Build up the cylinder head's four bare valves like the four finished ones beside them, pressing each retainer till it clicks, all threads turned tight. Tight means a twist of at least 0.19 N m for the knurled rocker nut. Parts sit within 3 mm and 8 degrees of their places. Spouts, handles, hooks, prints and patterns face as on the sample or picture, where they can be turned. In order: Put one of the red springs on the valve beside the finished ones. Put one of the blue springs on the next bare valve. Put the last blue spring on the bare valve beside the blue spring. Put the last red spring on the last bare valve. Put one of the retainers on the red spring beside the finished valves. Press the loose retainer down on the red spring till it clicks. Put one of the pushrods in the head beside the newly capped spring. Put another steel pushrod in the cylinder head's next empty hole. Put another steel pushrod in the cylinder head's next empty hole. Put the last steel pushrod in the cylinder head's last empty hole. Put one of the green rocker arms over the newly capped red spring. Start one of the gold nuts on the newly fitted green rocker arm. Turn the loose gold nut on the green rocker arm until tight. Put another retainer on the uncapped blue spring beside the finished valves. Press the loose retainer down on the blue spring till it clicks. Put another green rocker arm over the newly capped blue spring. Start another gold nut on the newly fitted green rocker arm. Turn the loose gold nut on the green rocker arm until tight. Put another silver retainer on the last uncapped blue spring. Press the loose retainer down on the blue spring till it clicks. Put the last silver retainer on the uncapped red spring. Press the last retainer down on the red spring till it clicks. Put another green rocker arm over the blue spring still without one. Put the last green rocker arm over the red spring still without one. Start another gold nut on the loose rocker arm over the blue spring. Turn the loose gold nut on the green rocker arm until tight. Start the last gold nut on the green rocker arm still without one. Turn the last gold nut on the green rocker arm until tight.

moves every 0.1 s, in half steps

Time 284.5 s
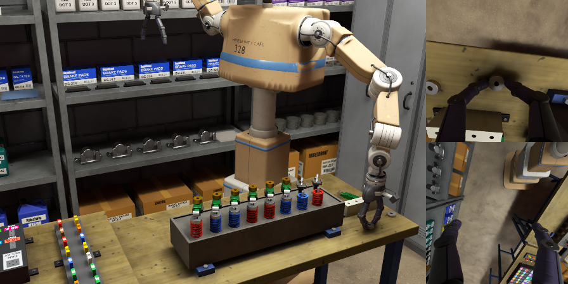C521 R438565711499600501571501430126t500426646i500574647e462492762 L630693561500600500418500443027t500521646i500478646e642586600

Li500504499
hold
L499496502
hold
hold
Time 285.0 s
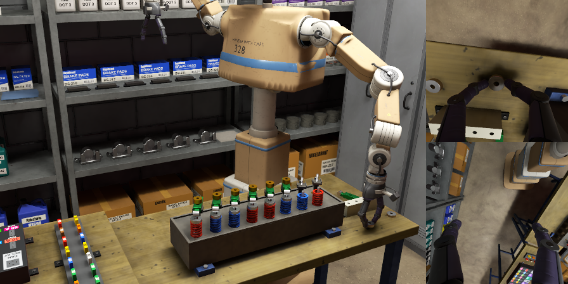C521 R438565711499600501571501430126t500426646i500574647e462492762 L630692561500600500418500443028t500521646i500477646e643586600

L496472502
L489446502
L477424499
L457414495
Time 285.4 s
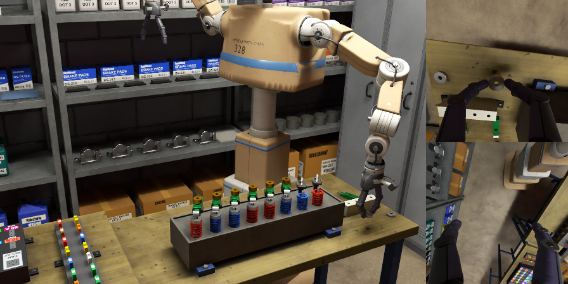C521 R438565711499600501571501430126t500426646i500574647e462492762 L627681560500600499418500443028t500521646i500477646e646579599

L440410492
L429416490
L423424488i500506499
L417432486i500506498e457502470
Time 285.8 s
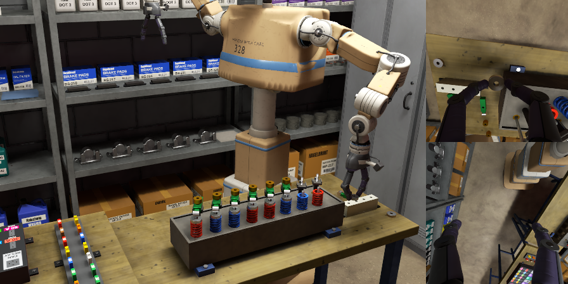C521 R438565711499600501571501430126t500426646i500574647e462492762 L611664558500600499418500443027t500521646i500477646e644574595

L411440488t500496499i500507498e446502465
L411446488t500495499i500508498e438492460
L405452486e427480454
L404456485t500496499i500506498e421468455
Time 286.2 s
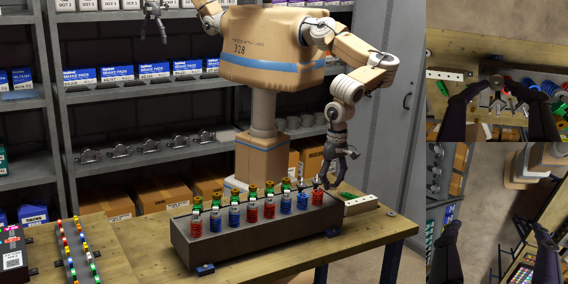C521 R438565711499600501571501430126t500426646i500574647e462492762 L591654554500600500418500443027t500521646i500478646e632571587

L409464484t500497499i500504499e420470462
L420474486e427476472
L435486489e434486479
L445498491e441492486
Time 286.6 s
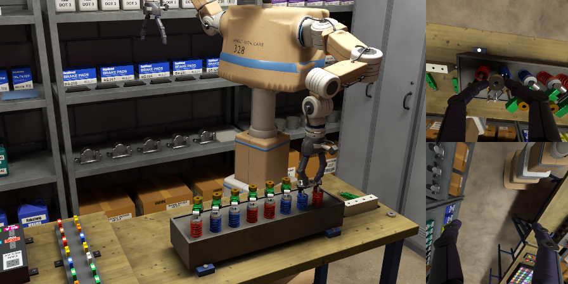C521 R438566711499600500571501430126t500426646i500574647e463492762 L575650551500600500418500443027t500522646i500478646e617566581

L462512496e452500491
L477518499e469502496
L490514500e481504499
Le493498500
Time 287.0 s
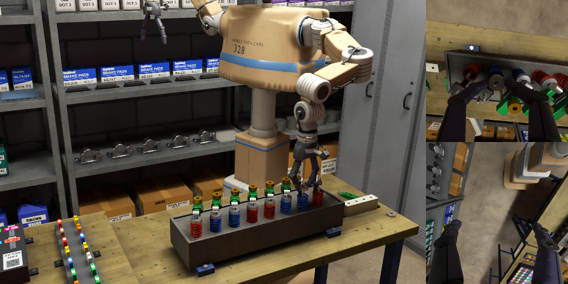C521 R438565711499600501571501430126t500426646i500574647e462492763 L571654550500600500418500443027t500522646i500478646e611566580

hold
hold
L502500504
L501506506
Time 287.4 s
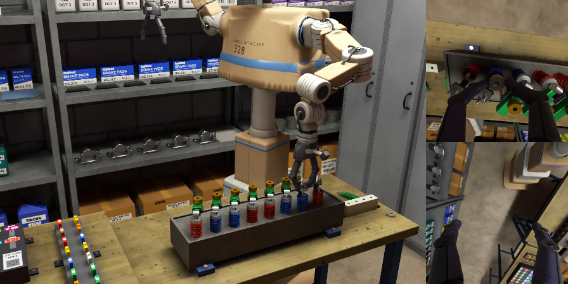C521 R438565711499600500571501430126t500426646i500574647e463492762 L571654550500600500418500443027t500522646i500478646e611566580

L501512506
L501516503e490502500
L502514501
L501510503
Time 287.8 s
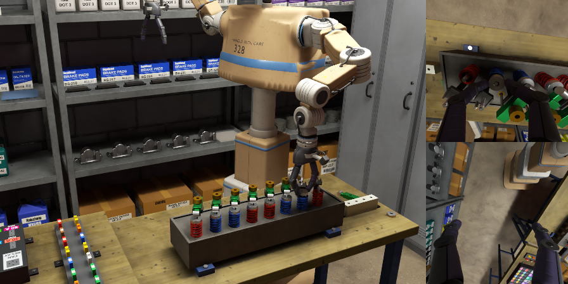C521 R438565711499600501571501430126t500426646i500574647e462492763 L571658550500600500418500443027t500522646i500478646e610567580

L499506504
L501500503
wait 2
Lt500498499i500503499
L501498503t500499500i500501500
Lt500501500i500499500
